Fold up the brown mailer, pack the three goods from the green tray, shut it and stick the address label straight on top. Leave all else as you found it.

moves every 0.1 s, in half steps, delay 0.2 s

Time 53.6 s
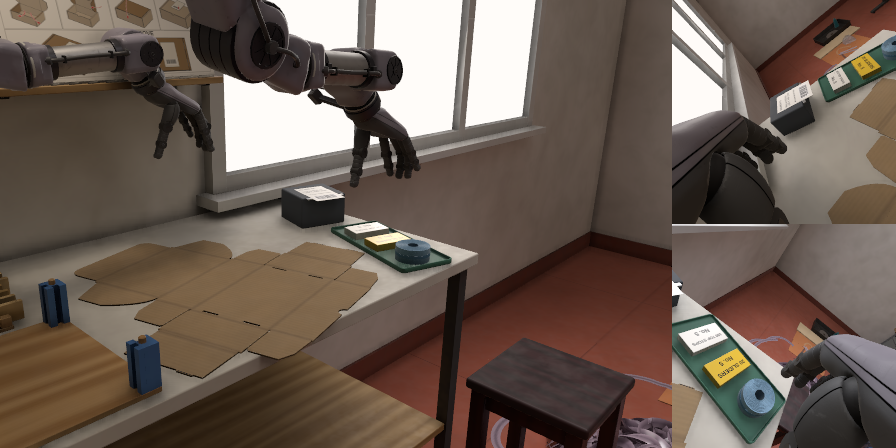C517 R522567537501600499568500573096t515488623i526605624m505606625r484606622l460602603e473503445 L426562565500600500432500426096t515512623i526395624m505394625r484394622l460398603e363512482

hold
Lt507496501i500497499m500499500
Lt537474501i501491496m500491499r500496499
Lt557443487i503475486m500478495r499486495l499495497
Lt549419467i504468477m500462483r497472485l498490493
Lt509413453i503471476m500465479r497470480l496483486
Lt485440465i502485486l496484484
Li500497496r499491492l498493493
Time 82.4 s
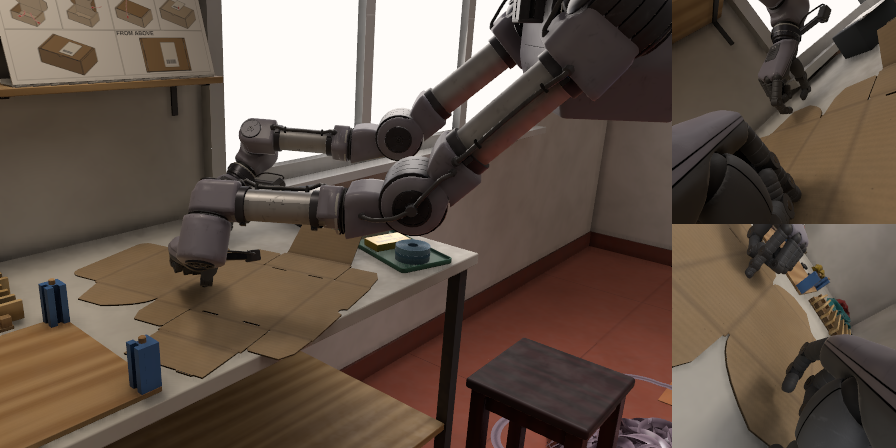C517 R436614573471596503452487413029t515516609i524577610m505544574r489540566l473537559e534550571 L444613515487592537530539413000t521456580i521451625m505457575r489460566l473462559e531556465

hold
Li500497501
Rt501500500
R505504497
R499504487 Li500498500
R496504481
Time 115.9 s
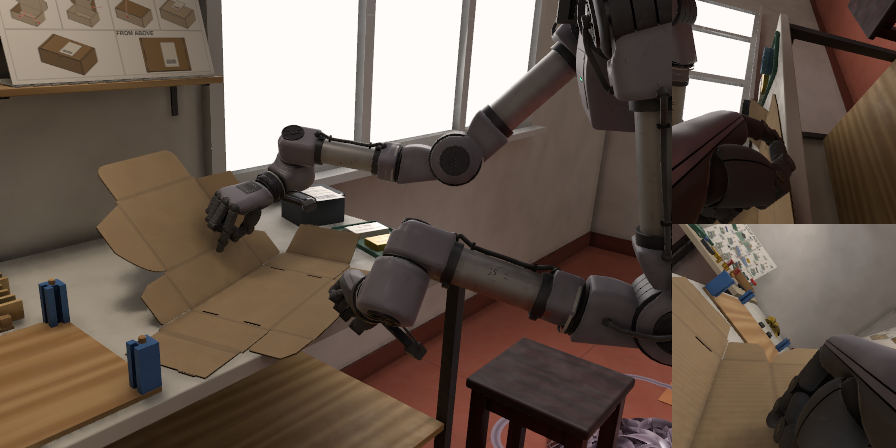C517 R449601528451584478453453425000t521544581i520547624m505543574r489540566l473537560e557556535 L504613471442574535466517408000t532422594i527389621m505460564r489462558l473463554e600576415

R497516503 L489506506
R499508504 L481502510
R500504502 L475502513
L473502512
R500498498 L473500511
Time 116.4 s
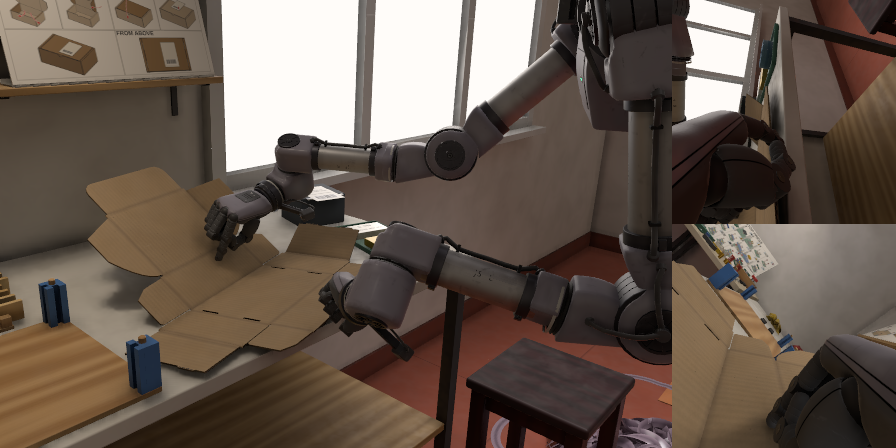C517 R449604529451584478453453425000t521544581i520547624m505543574r489540566l473537560e556555537 L499614473442574535466517408000t532422594i527389621m505460564r489462558l473463554e595577418

R507492495499500496500 L484500507
R514486493497500493500
R518482492495500493500
R523484491494498490500
R545504483493490484500
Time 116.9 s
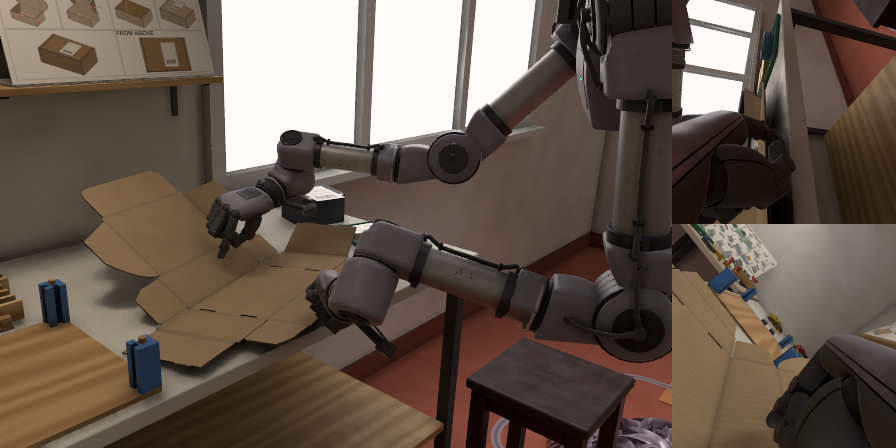C517 R452602528454585476451453426000t521544581i520547624m505543574r489540566l473537560e559557535 L496614474442574535466517408000t532422594i527389621m505460564r489462558l473463554e591578419

R569522476493482478500
R582532473491478474500
R577534476491478476500 L500500500
R546538486493486484500
R515542495
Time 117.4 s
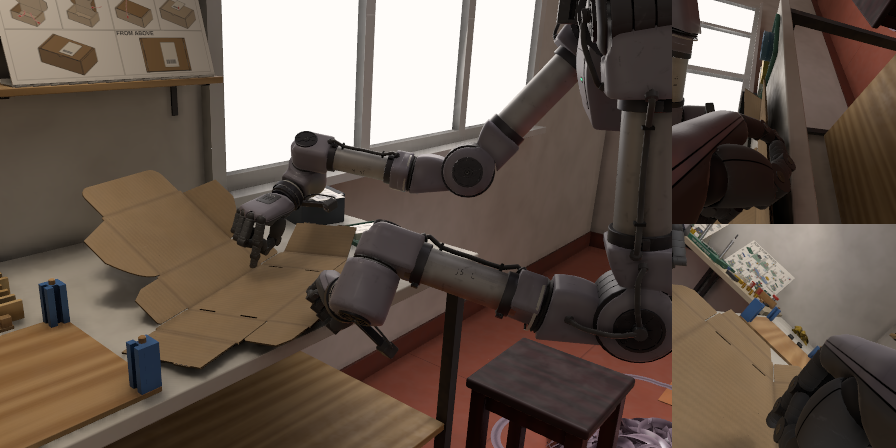C517 R470607521475590465454458422000t521544581i520547624m505543574r489540566l473537560e565562533 L496614474442574535466517408000t532422594i527389621m505460564r489462558l473463554e591578419

R502534502
R501524504 L498498502
R505526505
R505526505 L498496502
R505526503
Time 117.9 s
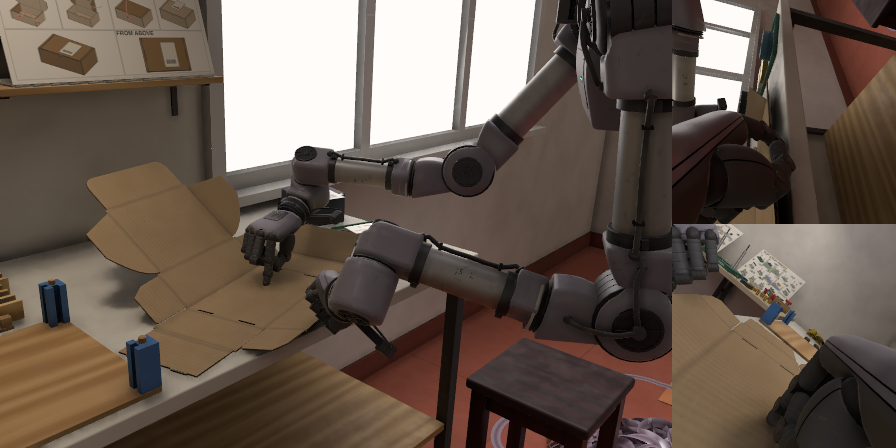C517 R472613521478590462455457422000t521544581i521550625m505543574r489540566l473537560e564561535 L496614474442574535466516408000t532422594i526391622m505460564r489462558l473463554e591578420

hold
R504526501i500496499 Li500498499
Li500497499
Ri500494498 L500498500502498500500
Ri499493497
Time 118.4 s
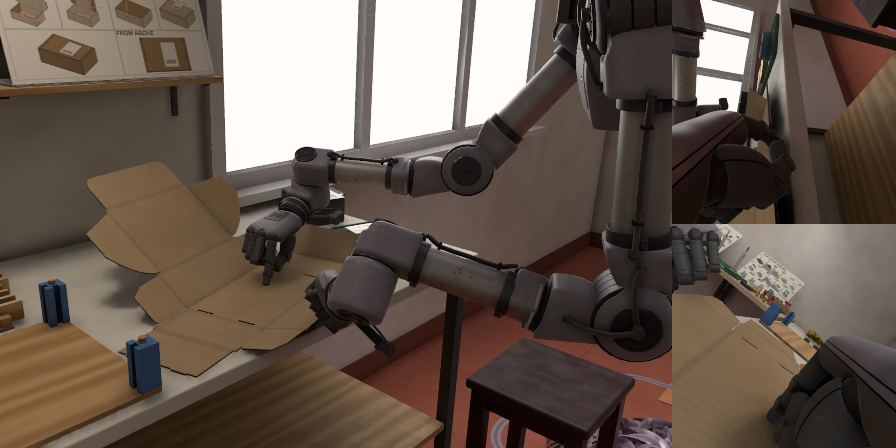C517 R472613522478590462455456422000t521544581i521552626m505543574r489540566l473537560e564561536 L496614475442574535465516408000t532422594i526391622m505460564r489462558l473463554e591578420

R502528498i499492497
R504530499i499493497 Li500497499
Ri499488496
hold
Ri499487495
Ri499490496 L500498502
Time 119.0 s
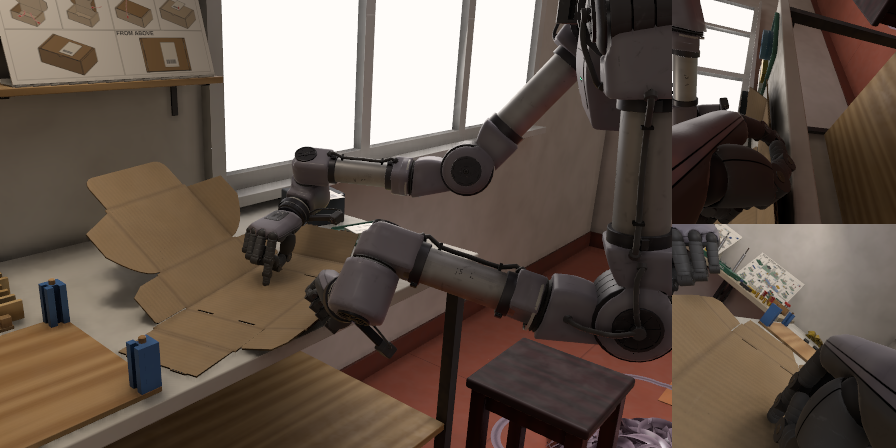C517 R472613522478590461455456422000t521544581i521551626m505543574r489540566l473537560e564561536 L496614474441573535466516408000t532422594i526390621m505460564r489462558l473463554e591578419

Ri499489496
Ri499488495
R508532500
R513530499i499487495
hold
R513532499i499486494
hold
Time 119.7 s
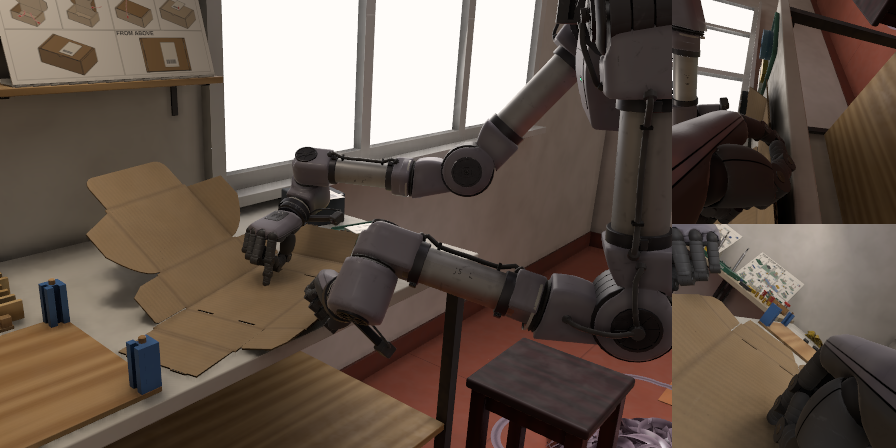C517 R472613521478590462455456422000t521544581i521550625m505543574r489540566l473537560e565562535 L495614474441573535465516408000t532422594i527389621m505460564r489462558l473463554e591578420

hold
Ri499486494 L489490502505498497500
Ri499485494 L478478505509498496500
R513534499 L474470509513496495500
L475472513516492493500i500502501
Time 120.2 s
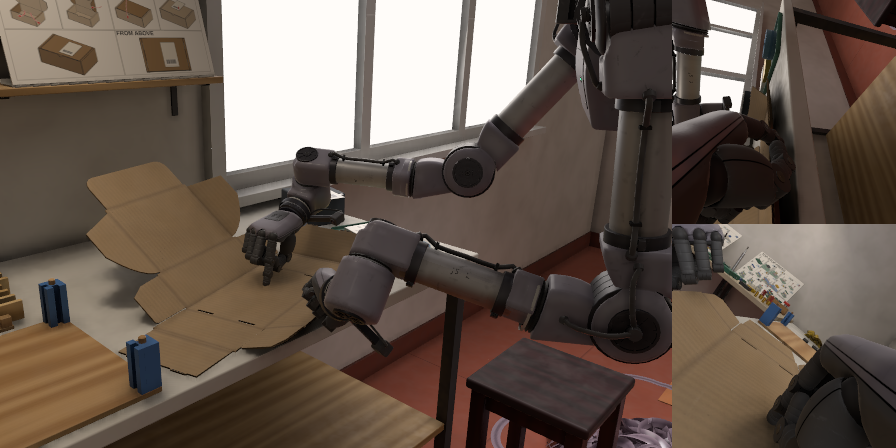C517 R472613521477590462455456422000t521544581i521549625m505543574r489540566l473537560e565562535 L493612475443573537465519408000t532422594i527387620m505460564r489462558l473463554e588578418

Ri499486494 L479482512515490489500i500504502
L485490511514492485500
L488494508512494482500i500504502
L486494507513494480500i500505502
L484496509511492480500
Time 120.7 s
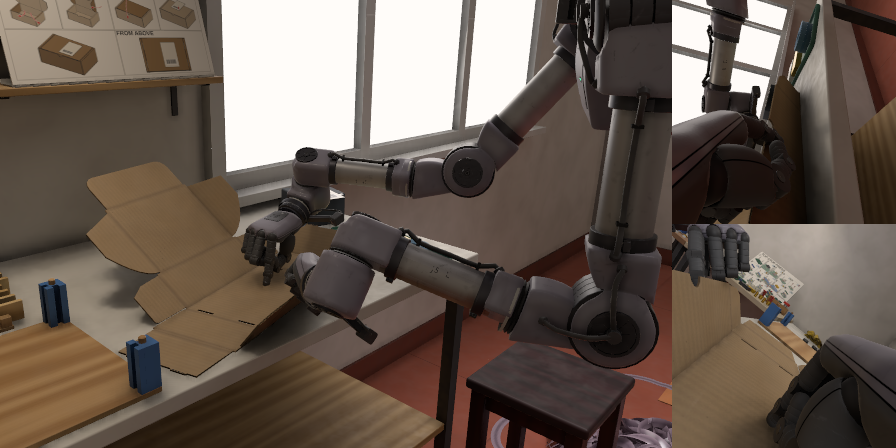C517 R472613521477590462455456422000t521544580i520548625m505543574r489540566l473537560e565562535 L488607478450574544473535410000t532422594i527388621m505460564r489462558l473463554e582578416

L483496511507490477500i500504501
L483498513506490475500
L481498512504490474500
L479500512499492477500i500503501
L477502513496496479500
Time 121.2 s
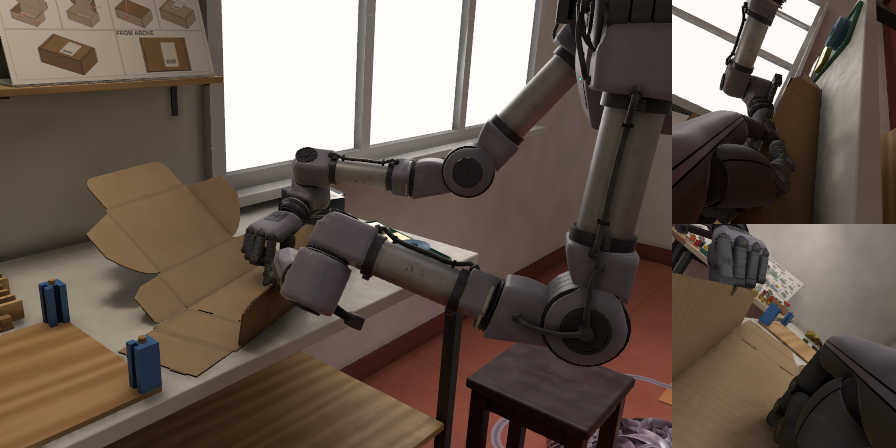C517 R472613521477590462455456422000t521544580i520548625m505543574r489540566l473537560e565562535 L484606480462580546486544411000t532422594i526390621m505460564r489462558l473463554e574578417

L474504515495498478500
Ri499486493 L475506513493500478500
L468512516488502473500
Ri499487494 L466516515486504472500
Ri499486493 L488506491493502486500
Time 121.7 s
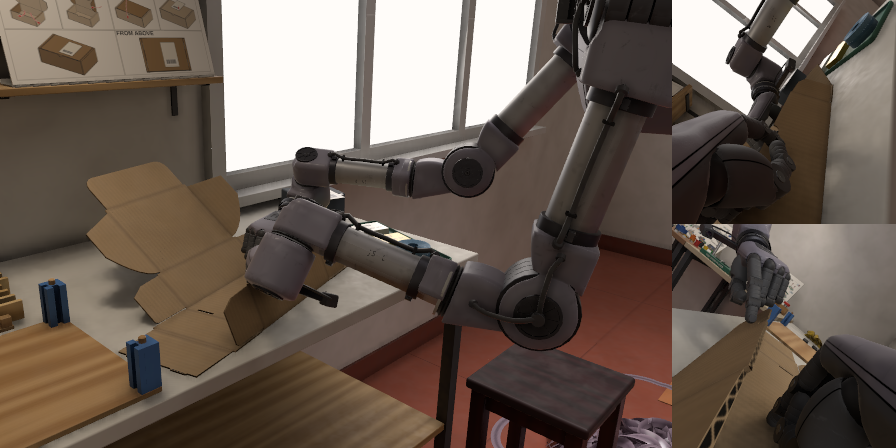C517 R472613521477590462455456422000t521544581i521549625m505543574r489540566l473537560e565562535 L477607484480589541494540409000t532422594i526391622m505460564r489462558l473463554e560576424

Ri499487494 L516496463501496504500i500501500
Ri499485493 L532494448505494513500
L532492446508494512500
L528502439499492494500
L528516430489492475500
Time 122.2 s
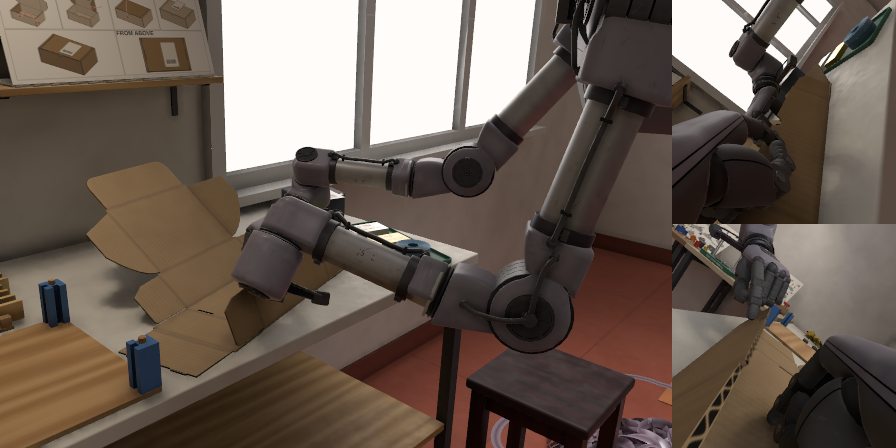C517 R472613521478590462455455422000t521544581i521550625m505543574r489540566l473537560e565562535 L478606476477588541494541409000t532422594i526391621m505460564r489462558l473463554e563576415

Ri499484492 L526522426484490468500
L522524427484490468500i500499500
Ri499483492 L500522434490494479500i500498500
Ri499483492 L478524440
L465524443500500498500
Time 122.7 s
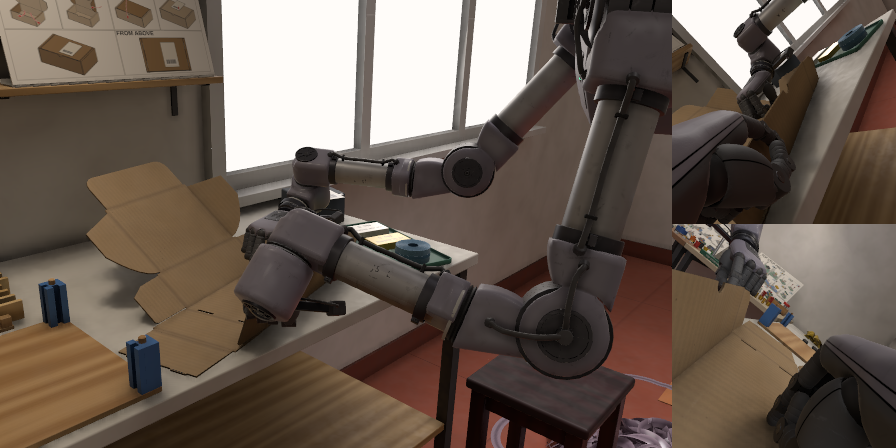C517 R472613521478589461455455422000t521544581i521549625m505543574r489540566l473537560e565562535 L483611457496595531510531405000t532422594i526390622m505460564r489462558l473463554e563574399

Ri499482492 L466520448
L483512468
hold
Ri499485493
hold
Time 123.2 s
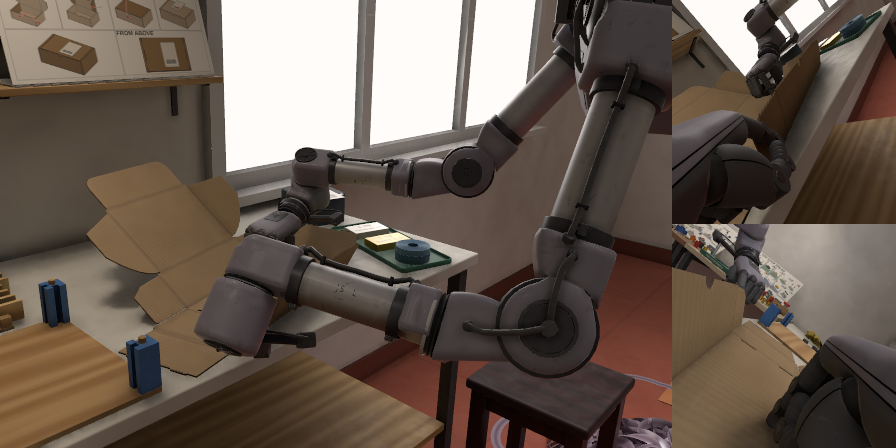C517 R471613521478590462455455422000t521544580i520546624m505543574r489540566l473537560e565562535 L475614446496595531510531406000t532422594i526390622m505460564r489462558l473463554e556570392

hold
hold
Ri499485493 L508504502
Ri499486493 L510506502
L510504502
Ri499484492
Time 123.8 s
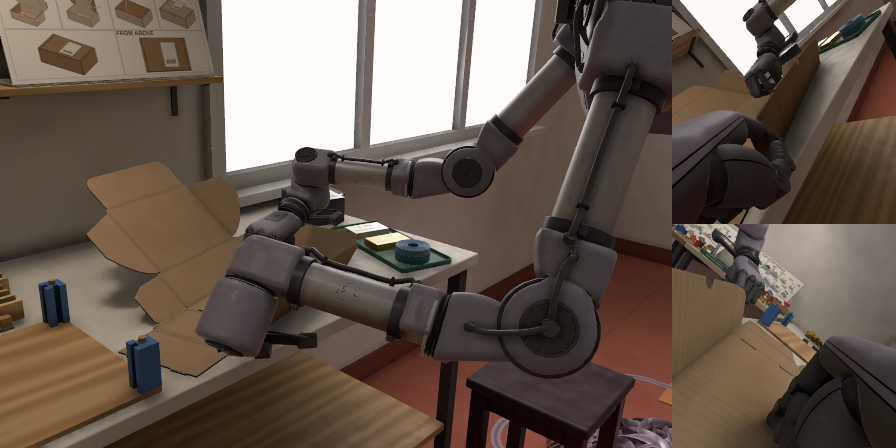C517 R472613521478590462455456422000t521544580i520548625m505543574r489540566l473537560e565562535 L476615446496595531510531405000t532422594i526390622m505460564r489462558l473463554e556570393

hold
hold
L494500501
Ri499482491 L481496504500502500500
L464488515500510500500
L453480529500516500500
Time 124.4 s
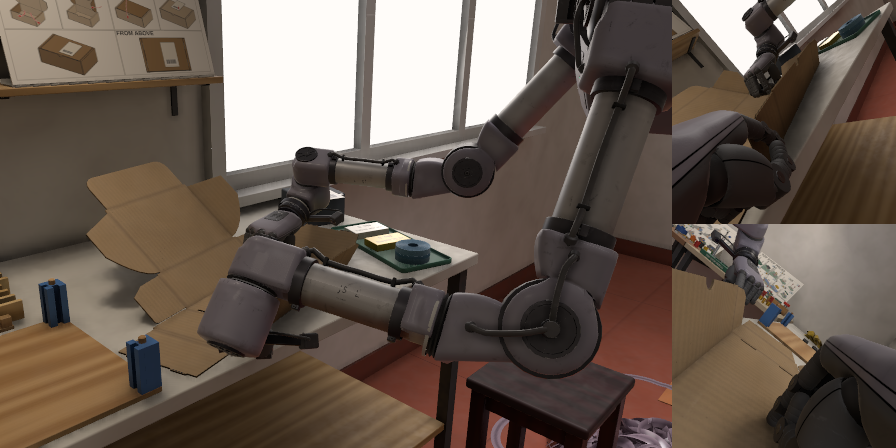C517 R472613521478590462455456422000t521544581i520548625m505543574r489540566l473537560e565562535 L474614447497595531510531405000t532422594i526390622m505460564r489462558l473463554e554569394

L451478545500524500500
Ri499482491 L462480553498528500500i500499499
R516536503 L479486549498526500500
L491494539500522498500
Ri499481491 L497498534500520498500i500497499
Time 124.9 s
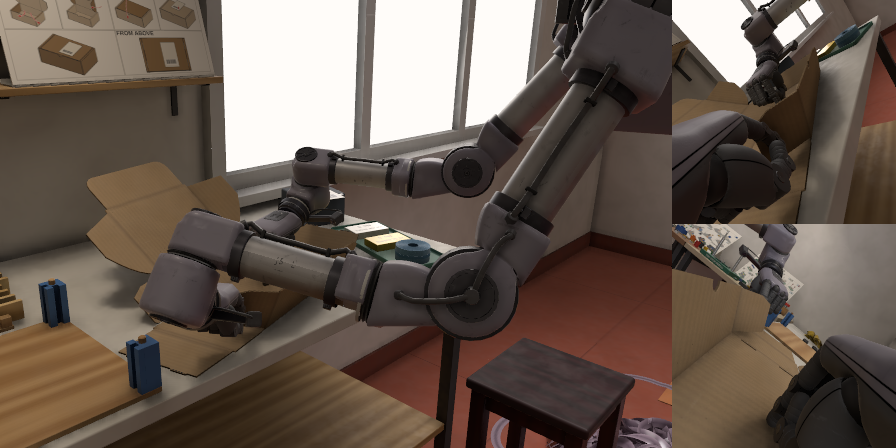C517 R472613521478590462455456422000t521544581i520548625m505543574r489540566l473537560e565562535 L462609458503595531489531406000t532422594i526392622m505460564r489462558l473463554e535564411

L499498534500520500500
L503500533498520500500i500497499
L509502533498520500500
L511502535500520500500i500497499
L513504536500520500500
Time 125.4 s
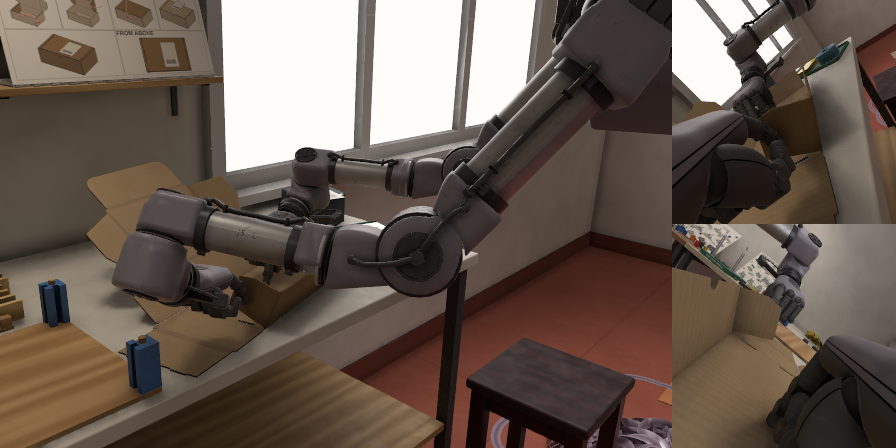C517 R472613521478590462455456422000t521544580i520546624m505543574r489540566l473537560e565562535 L461608466509595529471531409000t532422594i526390621m505460564r489462558l473463554e526558422

L521508533500522500500
L534512534500520500500
L544516524498512500500
L547518510
Ri499483491 L517506496500496498500
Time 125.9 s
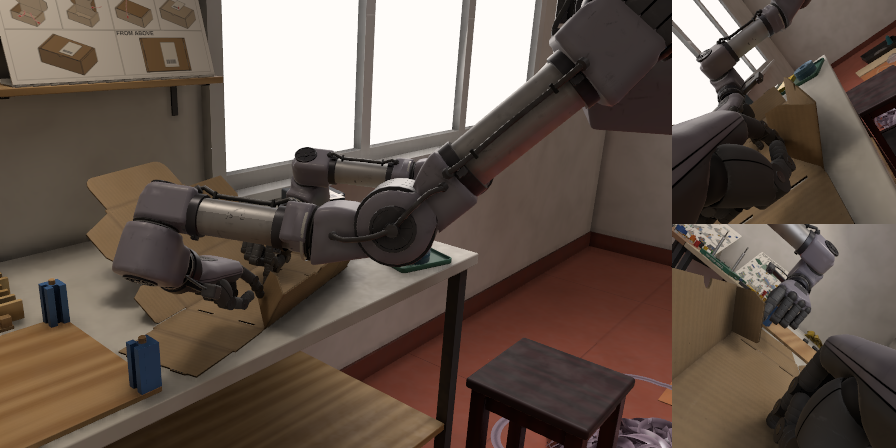C517 R472613521478590462455456422000t521544580i520546624m505543574r489540566l473537560e565562535 L466610475514595528456531416000t532422594i527389621m505460564r489462558l473463554e524556431

L479492485500490498500
Ri499483491 L458482478500488500500i500501500
L462484477500488500500
L476488468498486500500
Ri499482490 L487492458498482502500i500501501
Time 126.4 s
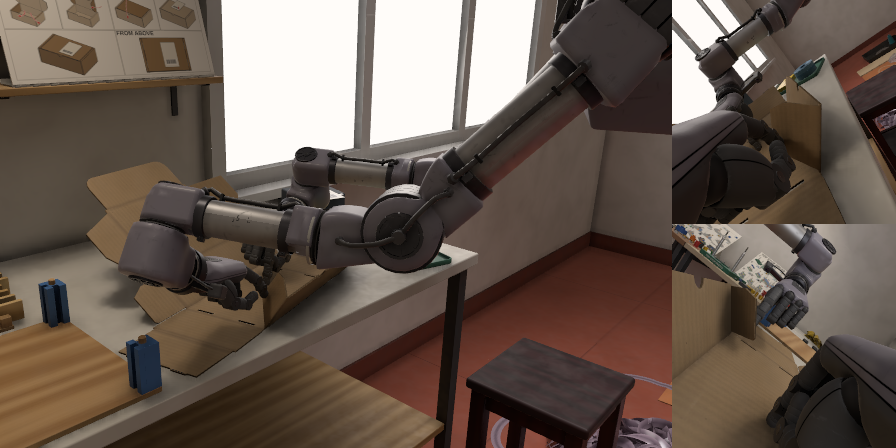C517 R472613521478590462455455422000t521544581i520547625m505543574r489540566l473537560e565562535 L462608471512595528462531413000t532422594i527389621m505460564r489462558l473463554e522555428

Ri499483491 L494496452496478501500
L489492457496480501500
L468476477493484503500
Ri499483492 L444458496491488502500
L431448507491492502500
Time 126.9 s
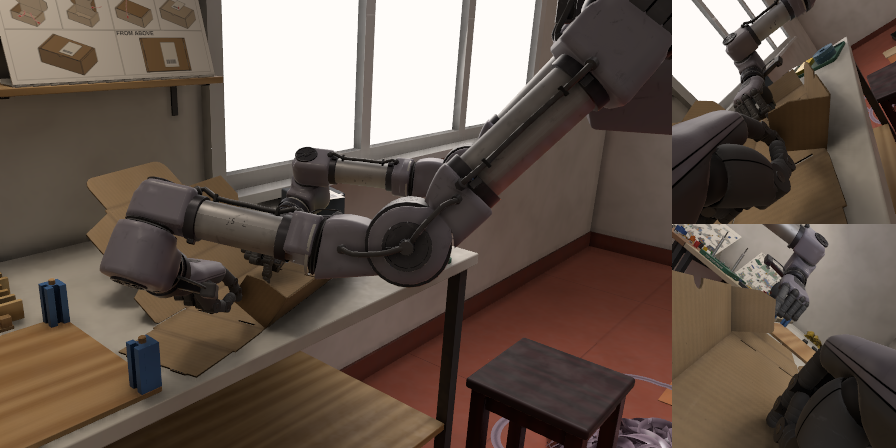C517 R472613521477589461455455423000t521544581i520548625m505543574r489540566l473537560e565562535 L457605461507596526476527407000t532422594i526390622m505460564r489462558l473463554e524556419

Ri499482491 L437452509491492502500
L464470504
L494494501
Ri499482491
hold
